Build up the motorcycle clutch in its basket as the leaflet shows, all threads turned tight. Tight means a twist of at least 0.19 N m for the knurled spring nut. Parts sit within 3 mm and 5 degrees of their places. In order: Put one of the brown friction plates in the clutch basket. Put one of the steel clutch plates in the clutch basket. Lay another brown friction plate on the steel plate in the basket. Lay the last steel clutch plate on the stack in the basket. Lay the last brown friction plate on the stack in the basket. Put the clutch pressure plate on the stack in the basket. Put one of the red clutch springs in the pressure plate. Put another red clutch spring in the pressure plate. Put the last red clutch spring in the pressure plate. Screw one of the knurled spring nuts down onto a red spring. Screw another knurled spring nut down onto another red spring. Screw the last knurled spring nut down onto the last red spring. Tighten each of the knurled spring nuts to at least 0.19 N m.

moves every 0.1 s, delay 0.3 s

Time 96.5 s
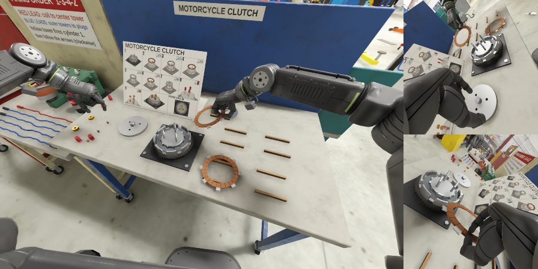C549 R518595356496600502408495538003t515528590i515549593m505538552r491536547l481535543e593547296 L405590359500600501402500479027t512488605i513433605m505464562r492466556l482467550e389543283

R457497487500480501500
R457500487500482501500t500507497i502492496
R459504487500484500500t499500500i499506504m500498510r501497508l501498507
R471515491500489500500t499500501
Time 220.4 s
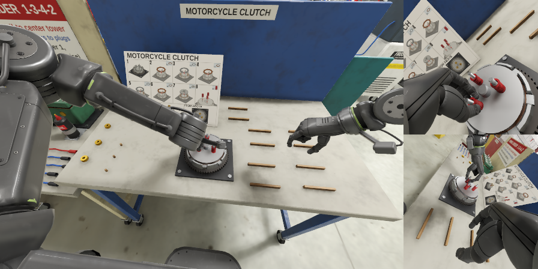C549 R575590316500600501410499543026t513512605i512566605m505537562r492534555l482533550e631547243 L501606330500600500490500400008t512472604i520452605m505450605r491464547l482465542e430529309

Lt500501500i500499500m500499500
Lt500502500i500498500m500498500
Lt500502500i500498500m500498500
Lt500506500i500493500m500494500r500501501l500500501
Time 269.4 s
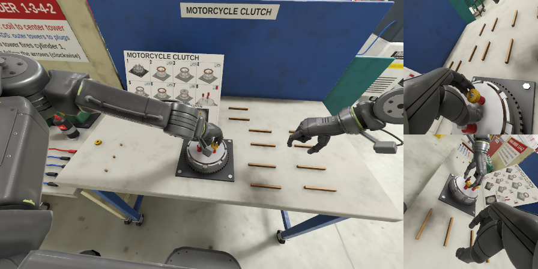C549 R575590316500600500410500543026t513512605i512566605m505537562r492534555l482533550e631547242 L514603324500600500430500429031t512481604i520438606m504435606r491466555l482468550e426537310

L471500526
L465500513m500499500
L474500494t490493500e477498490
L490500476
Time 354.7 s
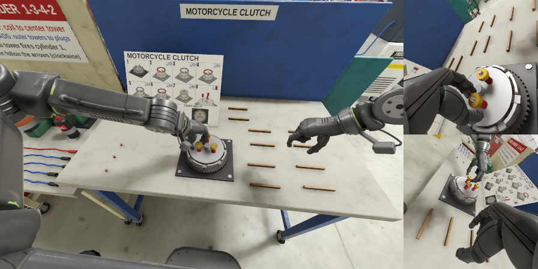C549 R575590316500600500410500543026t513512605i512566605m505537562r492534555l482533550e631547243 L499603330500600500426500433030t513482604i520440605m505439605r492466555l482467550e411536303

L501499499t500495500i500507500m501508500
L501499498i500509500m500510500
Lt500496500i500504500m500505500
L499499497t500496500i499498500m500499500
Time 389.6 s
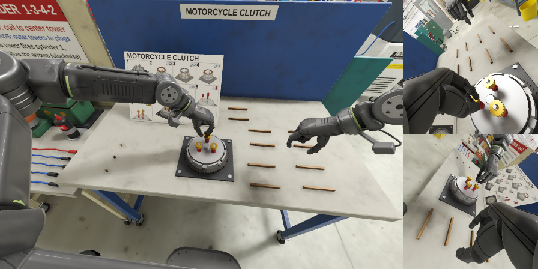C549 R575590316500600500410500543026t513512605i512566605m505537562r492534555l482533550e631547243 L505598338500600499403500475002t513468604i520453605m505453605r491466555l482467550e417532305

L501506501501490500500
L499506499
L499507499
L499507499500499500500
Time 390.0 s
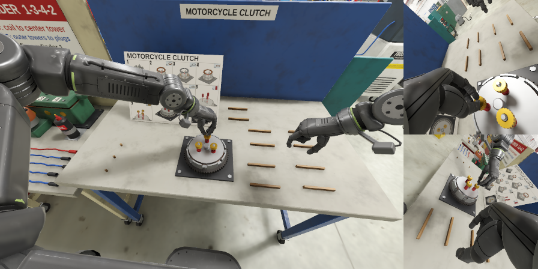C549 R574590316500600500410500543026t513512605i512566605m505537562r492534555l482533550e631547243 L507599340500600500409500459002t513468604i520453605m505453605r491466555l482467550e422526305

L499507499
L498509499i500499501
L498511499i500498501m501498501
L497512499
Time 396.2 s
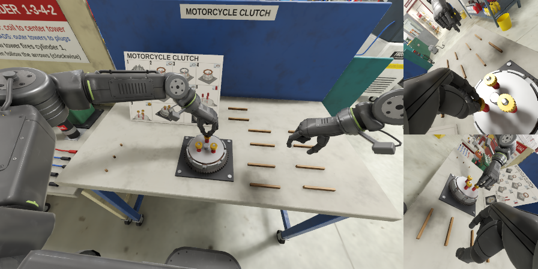C549 R575590316500600500410500543026t513512605i512566605m505537562r492534555l482533550e631547243 L507600340500600500400500502003t513469605i520453606m505453605r492466556l482467551e419543309

L499500499501491500500
L499500499500491500500
L499500499500491500500
L499500499500491500500
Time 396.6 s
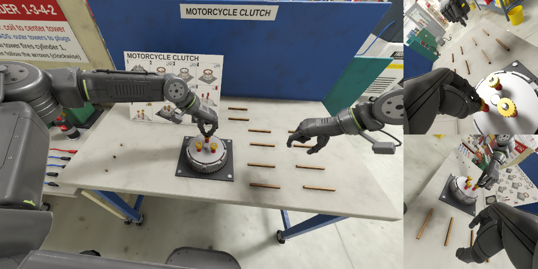C549 R575590316500600500410500543026t513512605i512566605m505537562r492534555l482533550e631547243 L507600340500600500401500490003t513469605i520453605m505453605r492466556l482467551e419539308

L499500498500491500500
L499500499500491500500
L499500499500491500500e502489498
L499500499500491500500
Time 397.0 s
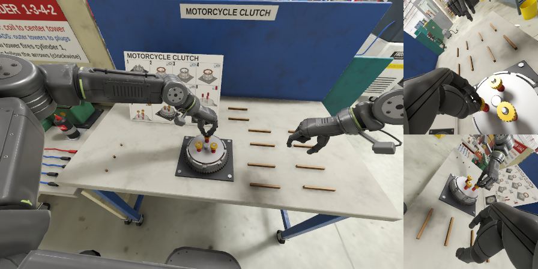C549 R575590316500600500410500543026t513512605i512566605m505537562r492534555l482533550e631547243 L507600340500600500402500478004t513469605i520453605m505453605r492466556l482467551e419536307

L499500499500491500500
L499500499500491500500
L499500499500491500500
L499500499500493500500i501500500
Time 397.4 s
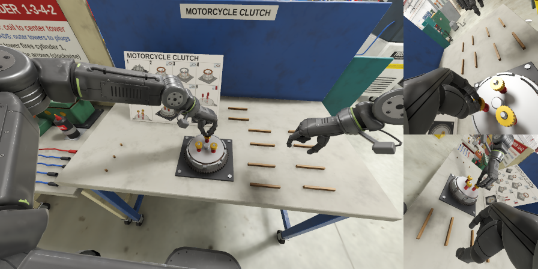C549 R575590316500600500410500543026t513512605i512566605m505537562r492534555l482533550e631547243 L507600340500600500406500467004t513469605i520453605m505453605r492466556l482467551e420532307

L499501499
L499502499
L499503499m501500500
L499505499i500499500e503499501
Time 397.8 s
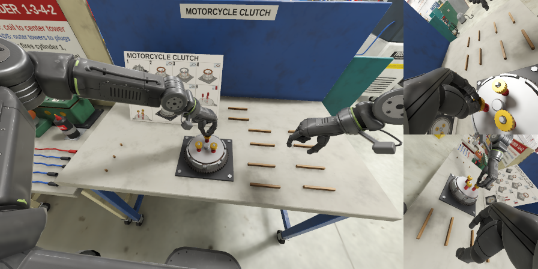C549 R575590316500600500410500543026t513512605i512566605m505537562r492534555l482533550e631547243 L507600340500600500409500458004t513469605i520453605m505453605r492466556l482467551e421530306

L498507498
L498509498t500499500
L498511499
L498513499i500498501m500499501
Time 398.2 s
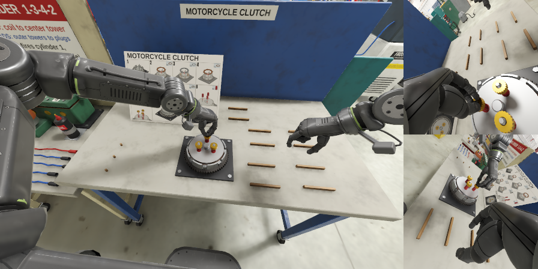C548 R575590316500600500410500543026t513512605i512566605m505537562r492534555l482533550e631547243 L508600340500600500410500457003t513469605i520454605m506453605r492466556l482467551e421529306

L498514499t500498499
L497515499500504501500i500497502m500498501
L497516499499512501500t501497499m500497502
L497516499499519501500i500496502
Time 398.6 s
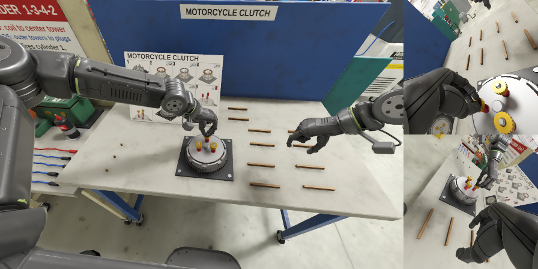C548 R575590317500600501410499543026t513512605i512566605m505537562r492534555l482533550e631547244 L508601341501600501410501457003t512470605i520454604m506454604r492466556l482467551e421530307

L496517499499523502500t501495499i501495502
L496517499499524502500m500496502
L497518500499524502500t499494498i501495502
L497518499499524501500t497493498i502495502m500495502
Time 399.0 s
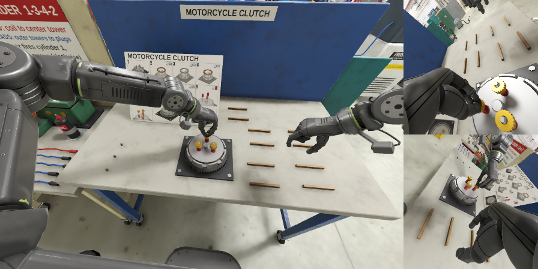C548 R575590317500600501410499543026t513512605i512566605m505537562r492534555l482533550e631547244 L508600341501600501404501471004t513471605i519455604m505455604r492466556l482467551e420535309

L497518499499524501500
L497518499499525501500t495491498e511519507
L497518499500525502500t493491497e513517507
L497518499500520502500t492490497i503495502m500495502
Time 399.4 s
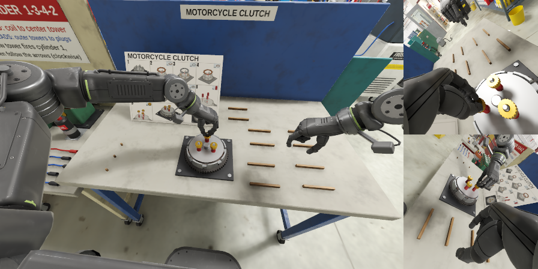C548 R575590317500600501410499543026t513512605i512566605m505537562r492534555l482533550e631547244 L508600342501600501400501500005t517472605i518454605m505454605r492466556l482467551e420544310

L497518499500513502500t490490497
Lt489489497m501495503
L497518499500503501500t488489496
Lt487488496i504495503
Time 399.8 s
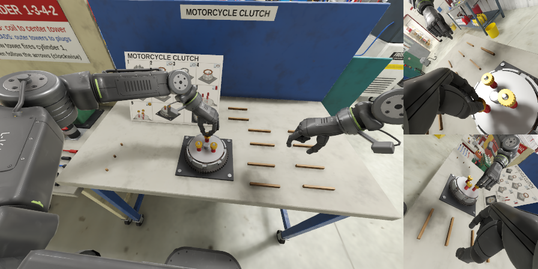C548 R575590317500600501410499543026t513512605i512566605m505537562r492534555l482533550e631547244 L508600342501600500403501525006t519472605i519453605m505453605r492466556l482467551e424547312

L497518498t486488495
Lt486487494
Lt495488495
L496516498t501499499i504489501m500491502
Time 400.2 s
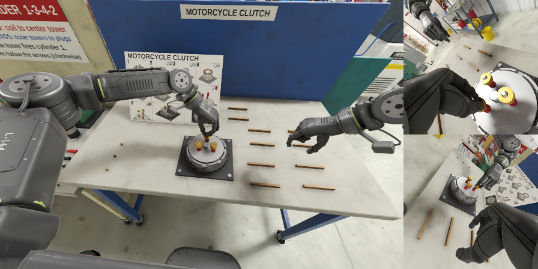C548 R575590317500600501410500543026t513512605i512566605m505537562r492534555l482533550e631547244 L508600342501600500404501528005t512471605i519454606m505453606r492466556l482467551e424547312

L495512498t505509502m500490501
L495507498t506510503i504485501m500489501
L496502497t506508502i504484501
L497499497i504484502m500499500
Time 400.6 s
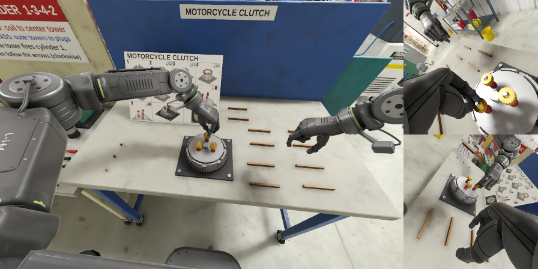C548 R574590317500600500410499543026t513512605i512566605m505537562r492534555l482533550e631547244 L508600342501600500404501528000t505463602i520455605m505452605r492466556l482467551e423547312

Lt505506502m500505499
Lt502502501i499501500m500506499
Li497509499
Li497510499
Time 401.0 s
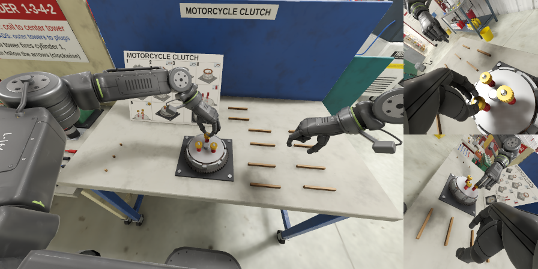C549 R575589316500600500410500543026t513512605i512566605m505537562r492534555l482533550e631547243 L507600340500600500404500528018t512472604i523440606m506443606r492466556l482467551e423546311

Lt499500500i498506499m500503499
L498497499500497500500t499495499i499506499m500502499
L497493499500491500500t500495498i499503499m500504498r500500499l500500499
L498491497500486500500t501486495i499507498m499508497r500500498l500500498
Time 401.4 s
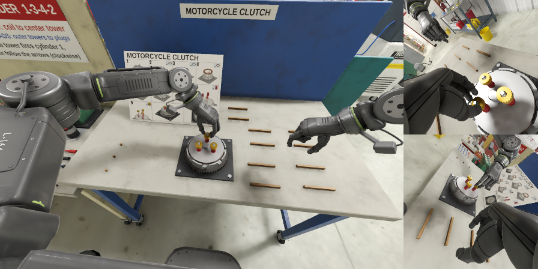C549 R575589316500600500410500543026t513512605i512566605m505537562r492534555l482533550e631547243 L507600340500600500404500529014t513473605i521447606m506447606r492466556l482467551e423546311

L501493492500483500500t503478490i498510496m499512495r500500497l501500498e493483495
L504497488500482500500t500503502i500500501m500500501r500500501l501500500e494482495
L505499486500481500500t500505502i500498501m500498501r500500501
L506500484500481500500t500506503i500499501r500500499l500500499
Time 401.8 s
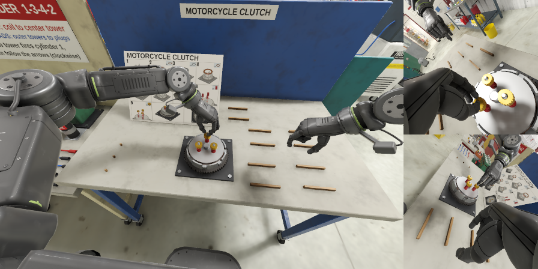C549 R575590316500600500410500543026t513512605i512566605m505537562r492534555l482533550e631547243 L507598340500600500401500517000t513464602i520453604m505452604r492466555l482467549e421543309

L506500484501481500500t499504501i500499500m500499501r500500501l500500501
L506500484500481500500t500494498i500504499m500503499r500500499l500500499
L505499484500481499500t499502501i500501500m500500501r500500501l500500501
L505500485500482499500t500497499i500501499m500501499e509471494
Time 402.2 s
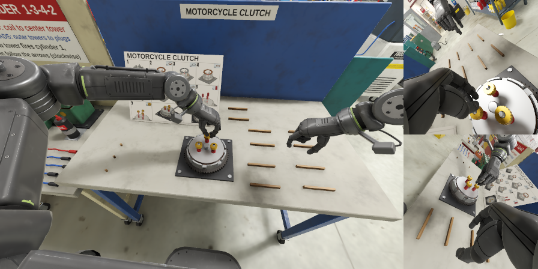C549 R575590316500600500410500543026t513512605i512566605m505537562r492534555l482533550e631547243 L509598335499600500400499493001t513466603i519452605m505452604r492466554l482467549e420535307

L504501487500483499500t501491497i499504499m500503499r500499498l500500499
L503503491500485500500t500503501i500499501m500500501r500500501l500500501
L501505495500488500500r500500501
L500507498500492500500
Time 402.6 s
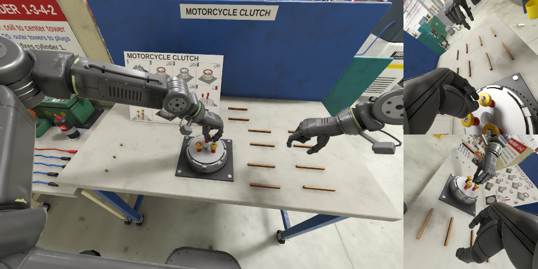C549 R575590316500600500410500543026t513512605i512566605m505537562r492534555l482533550e631547243 L512598330500600500405500470000t513465603i519454604m505453604r492466555l482467550e423525305

L499507499m500499500
L499507499
L499506499
L498508499e503502502
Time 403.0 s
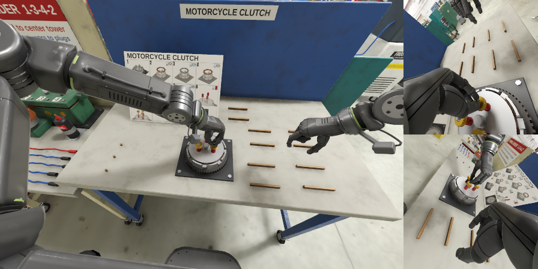C549 R575590316500600500410500543026t513512605i512566605m505537562r492534555l482533550e631547243 L512600329500600500409500458002t513468604i519453605m505453605r492466555l482467550e425523306

L498510499i501499500
L497512499
L497513499i501498501
L497514499499504501500
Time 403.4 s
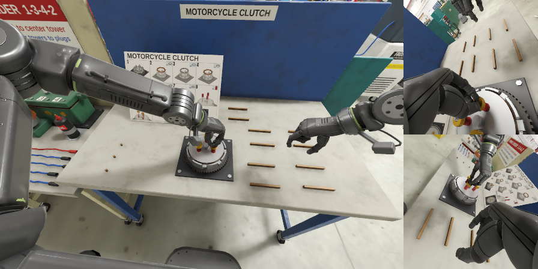C548 R575590317500600500410500543026t513512605i512566605m505537562r492534555l482533550e631547243 L513600329500600501410501457003t512469604i519454605m505453605r492466556l482467550e425523306

L498515499499512501500i501498501e497518506
L499500501500499500500t501500500i502497501m501499501e500500500
Li502496501m501498501
hold
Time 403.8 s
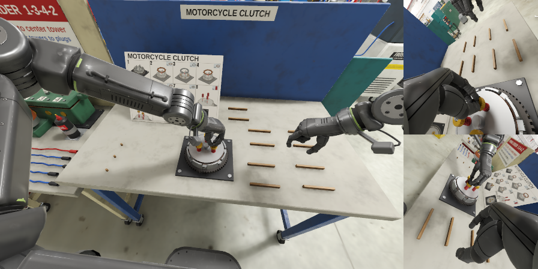C548 R575590317500600501410500543026t513512605i512566605m505537562r492534555l482533550e631547244 L513601330501600501409501459003t512469604i519454605m505453605r492466556l482467550e425524307

Li501495502
Lm500497501
L499501498t499499500i500499501m500500501
L499501497499500501500m499501500
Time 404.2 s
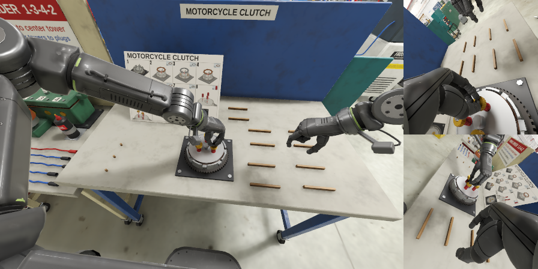C548 R575590317500600500410500543026t513512605i512566605m505537562r492534555l482533550e631547243 L513600329501600501410501457004t513470605i521453605m506453605r492466556l482467550e425523306

hold
L499503497
L498504497i500499500
L498507498
